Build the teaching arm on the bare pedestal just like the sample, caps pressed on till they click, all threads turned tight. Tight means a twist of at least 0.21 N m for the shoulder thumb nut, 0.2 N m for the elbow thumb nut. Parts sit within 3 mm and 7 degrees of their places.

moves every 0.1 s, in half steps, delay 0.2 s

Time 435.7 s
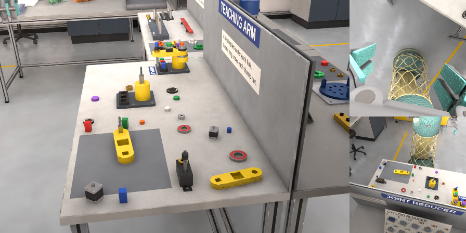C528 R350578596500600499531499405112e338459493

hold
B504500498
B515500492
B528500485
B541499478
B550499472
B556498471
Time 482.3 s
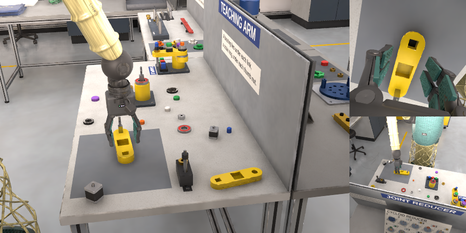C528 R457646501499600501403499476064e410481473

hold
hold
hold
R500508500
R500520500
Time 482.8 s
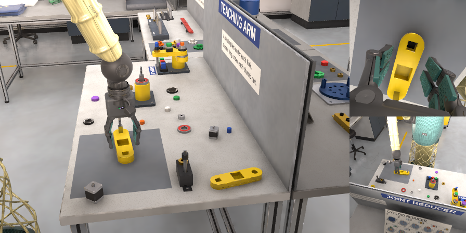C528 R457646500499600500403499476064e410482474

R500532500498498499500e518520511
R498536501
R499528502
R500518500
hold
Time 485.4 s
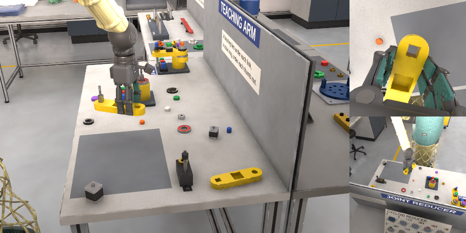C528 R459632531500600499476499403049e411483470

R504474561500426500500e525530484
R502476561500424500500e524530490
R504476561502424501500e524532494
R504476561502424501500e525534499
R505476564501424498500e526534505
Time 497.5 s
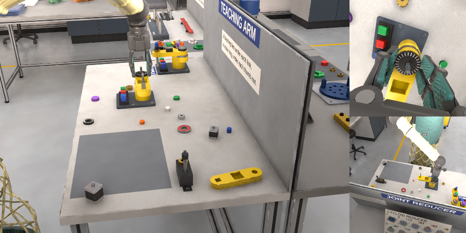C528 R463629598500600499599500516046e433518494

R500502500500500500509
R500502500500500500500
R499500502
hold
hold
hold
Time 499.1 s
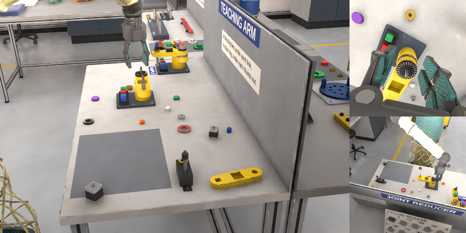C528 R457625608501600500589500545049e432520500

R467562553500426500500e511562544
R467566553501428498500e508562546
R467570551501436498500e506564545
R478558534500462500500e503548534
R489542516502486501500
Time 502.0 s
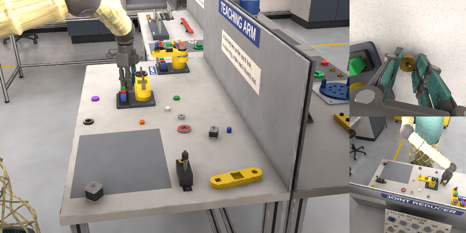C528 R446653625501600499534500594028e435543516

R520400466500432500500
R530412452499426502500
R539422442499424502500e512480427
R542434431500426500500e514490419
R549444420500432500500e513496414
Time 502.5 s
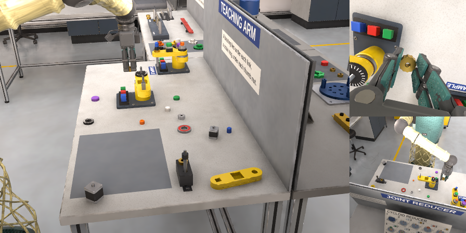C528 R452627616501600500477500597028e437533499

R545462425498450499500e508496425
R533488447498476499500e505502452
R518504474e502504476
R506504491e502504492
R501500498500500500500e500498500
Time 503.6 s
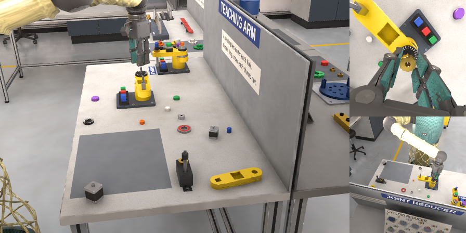C528 R463618598500600500437500578028e439533482

R499510502
R500510500
R500510500
R500510500
R500512500
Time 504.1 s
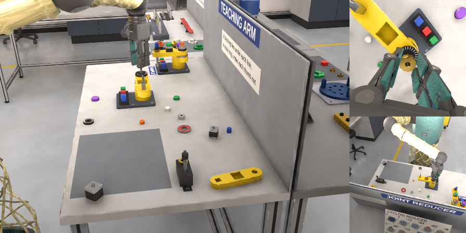C528 R463620598501600499437501578028e440534484

R500512500
R498510501
R498508499
R500510500
R500510500
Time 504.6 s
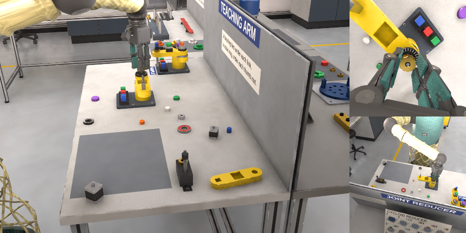C528 R463623598501600500437501578028e440535484

R500508500
hold
hold
R500504500499544502500e499498502
R500504500499588502500
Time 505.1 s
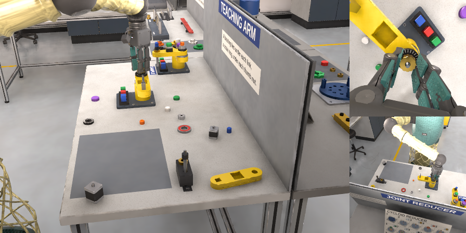C528 R463625598501600500437501578028e440535484

R499504502500604500500e491476510
R498504501500606500500
R499504502500606500500e489472509
R499504502500606500500
R499504502500604500500e488470515
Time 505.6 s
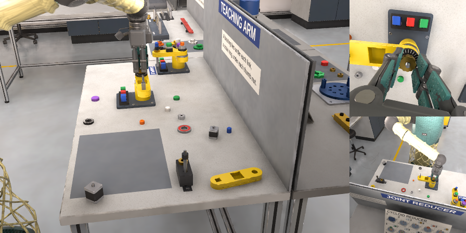C528 R463625598500600500515500599028e438530486

R499504502500604500500
R499504502502604501500
R498504501500606500500e482464522
R499504504500606500500
R499504504500604500500e478464527
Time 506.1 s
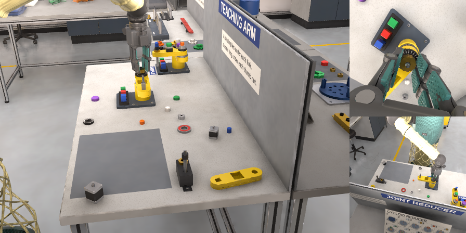C528 R463625598500600500591500541028e434521491

R499504504500604500500
R499504504500604500500
R499504504500604500500e472462534
R499504504502606501500
R499504504502606501500
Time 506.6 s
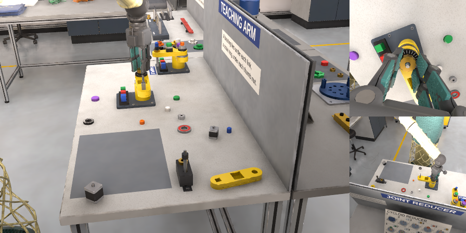C528 R463625598500600500578500437028e426508500

R499504504499604502500e465464544
R498504506499604502500
R498504506500604500500e460468547
R498502506500604500500
R498502506500604500500
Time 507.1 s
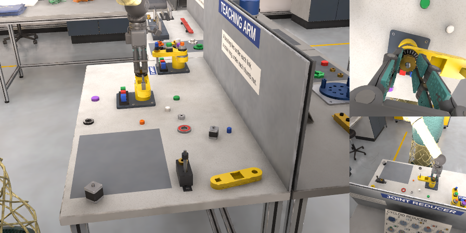C528 R463625598500600500489500401028e416498512

R498502506500604500500e453474558
R498502506500604500500
R498502506500598500500e457484552
R498502506500590500500e475492531
R498502506500564500500e489498516
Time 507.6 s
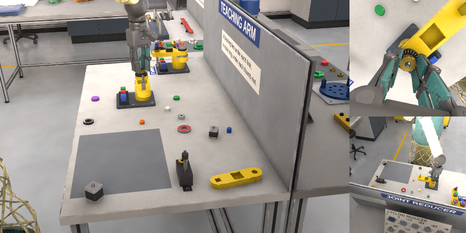C528 R463625598500600500411500454028e404491526

R499502504500528500500
hold
hold
R499500502500500500500
hold
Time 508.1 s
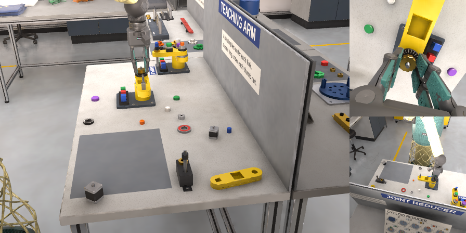C528 R463625598500600500402500482028e402491528

hold
hold
R500500500500500500500
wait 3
R500500500500500500511
hold
hold
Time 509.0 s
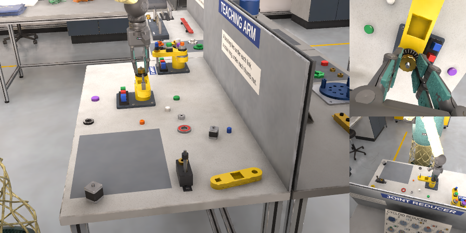C528 R463625598500600500402500483028e402491528

hold
R500500500500498500500
R498500501500466500500
R497502503500424500500
R499502502500404500500e546520446
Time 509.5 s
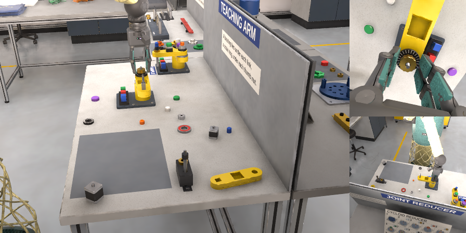C528 R463626598500600500402500482039e402491528

R501502498500398500500
R501500498500398500500
R499500498500398500500e546530444
R500498500500398500500
R502500499500398500500e543536449
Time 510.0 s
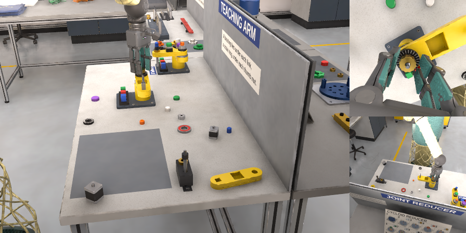C528 R463626598500600500450500414039e413496515

R500500500500398500500
R500500500500398500500e537540456
R500500500500398500500
R500500500500398500500e531542463
R500500500500398500500
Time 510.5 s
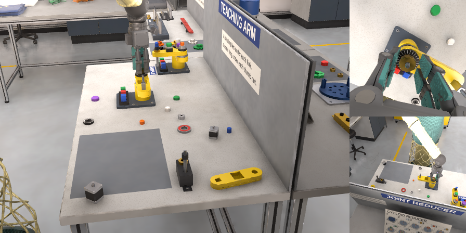C528 R463626598500600500553500415039e426508500

R500502500500398500500e527542468
R499500502500398500500
R500500500500398500500e524540473
R500500500500398500500
R500502500500398500500e518538478
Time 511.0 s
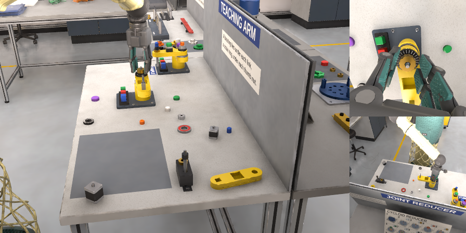C528 R463626598500600500600500497039e433519492

R500500500501396498500
R500500500500396500500e515536481
R498500501500398500500
R498502499500398500500e513534483
R500500500500398500500
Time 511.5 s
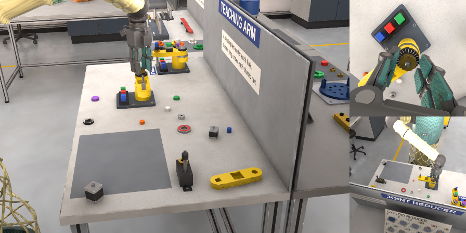C528 R463626598499600500558501582039e438529487

R500500500500398500500e511532489
R500500500500396500500
R500502500500398500500e509532488
R500500500500428500500
R500500500500470500500
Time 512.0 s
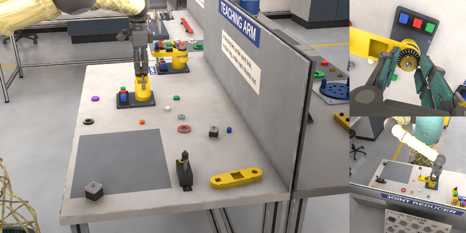C528 R463626598500600499464500593039e441537484

hold
R498498501500500500482
hold
R500500500
hold
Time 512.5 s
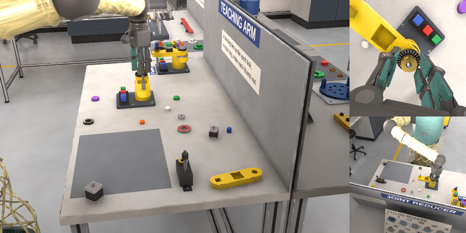C528 R463626598500600499444500583035e441538483

R502500499500502500500
R502500499500532500492
R502500499500574500500e495480505
R502500499500598500500e492476506
R502500499500604500500e492474508
R502500499500606500500
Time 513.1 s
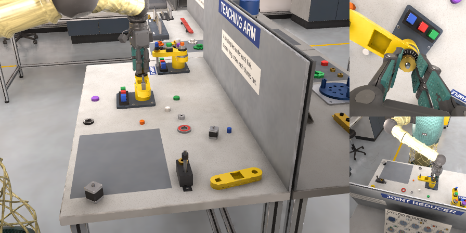C528 R463626598499600500476500597028e440535484

R502500499500606500500e489468511
R502500499500606500500
R502500499500606500500e486464515
R502500499498604499500e485466517
R502500499498604499500
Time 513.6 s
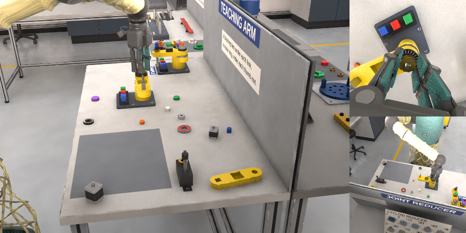C528 R463626598499600501561500579028e437528487

R502500499500606500500e482462520
R501500498500606500500
R501500498499604502500e479460525
R501500498498604501500e478464529
R500500500498604501500
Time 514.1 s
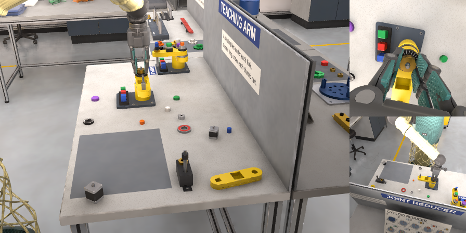C528 R463626598500600501600500493028e433518492

R500500500500604500500e472460534
R500500500500604500500
R500500500499604502500e467460539
R500500500500604500500
R500500500500604500500e463464544
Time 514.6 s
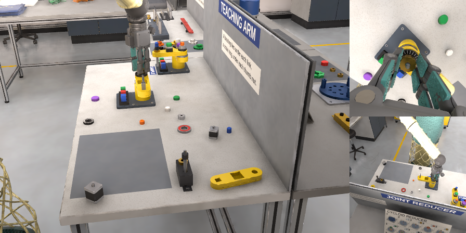C528 R463626598500600501549501413028e425507501

R500500500500602500500
R500500500500602500500e460468549
R500500500500602500500
R500500500500602500500e457474552
R500500500499602502500
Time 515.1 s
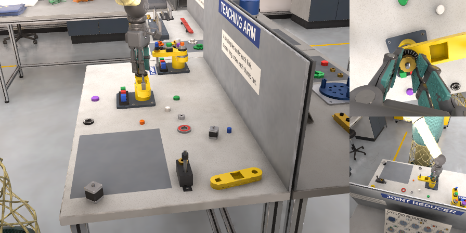C528 R463626598500600500454501411028e415497513

R499500502499602502500
R499500502498572499500e468488543
R499500502498530499500
hold
R500500500500498500500
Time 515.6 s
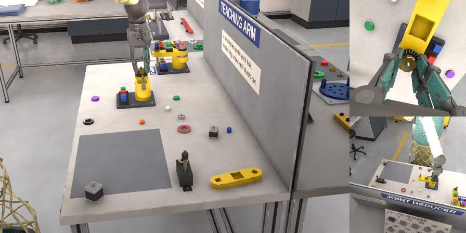C528 R463626598500600500402500480028e404491526

R500500500500498500511
hold
hold
hold
R499498502500498500500
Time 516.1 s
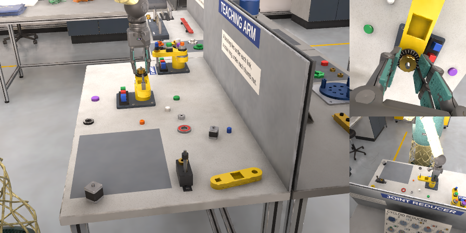C528 R463626598500600500402500483039e404491526

R499498502500468500500
R500500500500426500500
R501502498500404500500e543520448
R501500498500398500500
R500500500500398500500e546528446
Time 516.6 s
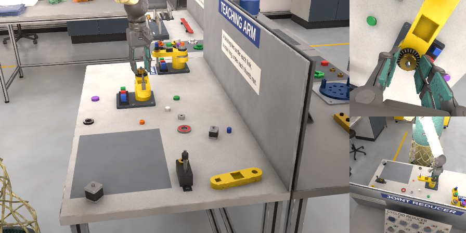C528 R463626598500600500410500456039e407492523

R500498500501398498500
R500500500501398498500e543534449
R500500500500398500500
R501500498500398500500
R500500500500396500500e536540458
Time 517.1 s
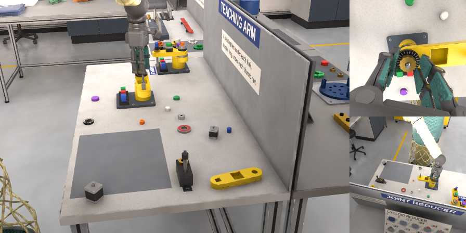C528 R463626598500600500496500400039e421502506

R498500501500396500500
R500502500500398500500e530542465
R500502500501398498500e530544467
R500500500501398498500
R500500500500398500500e524540473
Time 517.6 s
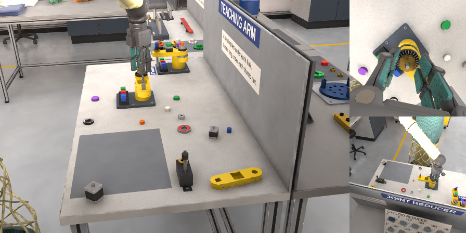C528 R463626598500600500581501442039e430513495

R500500500498398499500
R500502500500398500500e520540479
R500500500500398500500e519540476
R501500498500398500500
R498500499500396500500e515536483
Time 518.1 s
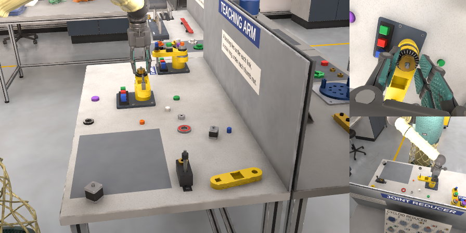C528 R463626598499600500594501535039e436524489

R499500502501396498500
R500502500501398498500e513534483
R498500499500398500500
R498500499500398500500e511532491
R500498500500398500500
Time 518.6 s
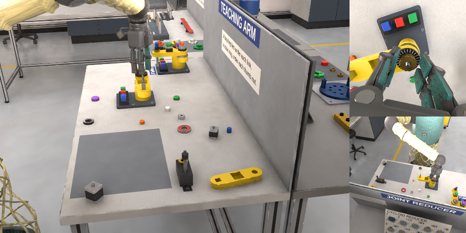C528 R463626598500600500522500598039e439533485

R500502500500398500500e508528492
R500500500500428500500
R499500502500470500500
R499498502
R498500501500500500482
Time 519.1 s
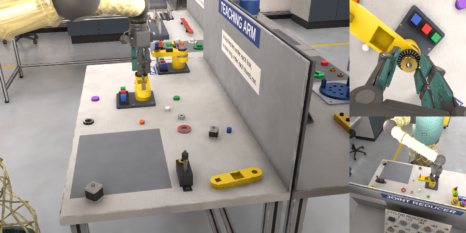C528 R463626598499600500444500583039e441539483

hold
R500500500
hold
R502500499500502500500
R502500499500532500492e498494499
R502500499500574500500e496484507
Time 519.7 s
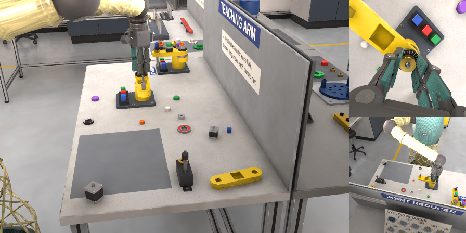C528 R463626598499600500444500583028e441539483

R502500499500598500500e494478507
R502500499500604500500
R502500499500606500500e489468509
R502500499500606500500
R502500499500604500500e489468511
